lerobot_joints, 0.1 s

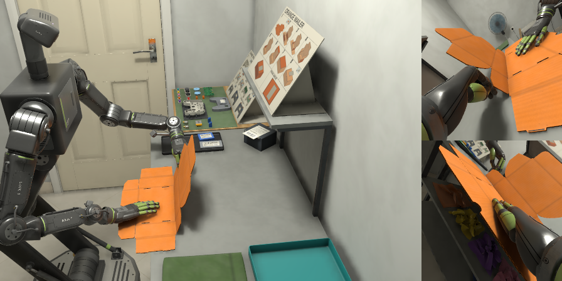R joints -18 36 -37 108 -27 -15 40, 314 -115 711, 38 14 -91, 73 57 39, 29, tips 53 105 75, 26 144 97, 4 153 102, -17 145 97, -40 123 85. L joints 21 26 -21 73 95 -67 -83, 477 128 797, 11 -45 -88, -20 86 -47, 0, tips 12 -68 113, 19 -45 121, 4 -41 120, -12 -51 122, -28 -53 109. Torso joints 461. Base. Camera 573 -1377 1850, 2 86 -52, 100 -3 -1
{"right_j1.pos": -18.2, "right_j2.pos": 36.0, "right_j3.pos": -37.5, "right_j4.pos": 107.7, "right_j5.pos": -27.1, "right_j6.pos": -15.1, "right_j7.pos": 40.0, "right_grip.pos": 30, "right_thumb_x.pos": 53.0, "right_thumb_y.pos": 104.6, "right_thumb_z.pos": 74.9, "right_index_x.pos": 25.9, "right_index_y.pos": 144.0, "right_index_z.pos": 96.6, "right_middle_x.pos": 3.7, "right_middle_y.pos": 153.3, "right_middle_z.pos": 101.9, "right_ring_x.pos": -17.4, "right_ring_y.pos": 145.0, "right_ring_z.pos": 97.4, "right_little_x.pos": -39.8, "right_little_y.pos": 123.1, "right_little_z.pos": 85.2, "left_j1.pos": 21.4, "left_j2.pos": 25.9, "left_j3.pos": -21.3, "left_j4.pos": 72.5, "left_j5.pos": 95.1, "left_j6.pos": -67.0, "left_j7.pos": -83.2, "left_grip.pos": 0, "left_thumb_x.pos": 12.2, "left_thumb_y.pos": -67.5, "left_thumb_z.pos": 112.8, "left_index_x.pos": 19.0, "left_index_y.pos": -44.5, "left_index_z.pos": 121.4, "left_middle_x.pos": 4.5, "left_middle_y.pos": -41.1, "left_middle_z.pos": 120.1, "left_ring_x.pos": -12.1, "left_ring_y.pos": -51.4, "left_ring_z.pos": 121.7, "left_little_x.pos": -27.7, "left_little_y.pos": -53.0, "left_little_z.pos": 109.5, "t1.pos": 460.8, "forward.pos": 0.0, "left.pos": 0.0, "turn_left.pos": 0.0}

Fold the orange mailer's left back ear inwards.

{"right_j1.pos": -15.6, "right_j2.pos": 36.9, "right_j3.pos": -40.9, "right_j4.pos": 106.6, "right_j5.pos": -25.1, "right_j6.pos": -19.3, "right_j7.pos": 38.8, "right_grip.pos": 15, "right_thumb_x.pos": 51.3, "right_thumb_y.pos": 103.4, "right_thumb_z.pos": 77.0, "right_index_x.pos": 28.9, "right_index_y.pos": 130.0, "right_index_z.pos": 109.6, "right_middle_x.pos": 6.2, "right_middle_y.pos": 146.2, "right_middle_z.pos": 109.2, "right_ring_x.pos": -17.6, "right_ring_y.pos": 144.3, "right_ring_z.pos": 97.9, "right_little_x.pos": -39.9, "right_little_y.pos": 122.8, "right_little_z.pos": 85.5, "left_j1.pos": 21.1, "left_j2.pos": 26.0, "left_j3.pos": -20.7, "left_j4.pos": 72.1, "left_j5.pos": 95.7, "left_j6.pos": -67.1, "left_j7.pos": -84.0, "left_grip.pos": 0, "left_thumb_x.pos": 17.9, "left_thumb_y.pos": -72.8, "left_thumb_z.pos": 110.4, "left_index_x.pos": 19.2, "left_index_y.pos": -37.2, "left_index_z.pos": 117.8, "left_middle_x.pos": 4.4, "left_middle_y.pos": -41.9, "left_middle_z.pos": 120.6, "left_ring_x.pos": -12.1, "left_ring_y.pos": -51.4, "left_ring_z.pos": 121.7, "left_little_x.pos": -27.6, "left_little_y.pos": -53.0, "left_little_z.pos": 109.5, "t1.pos": 460.4, "forward.pos": 0.0, "left.pos": 0.1, "turn_left.pos": 0.0}
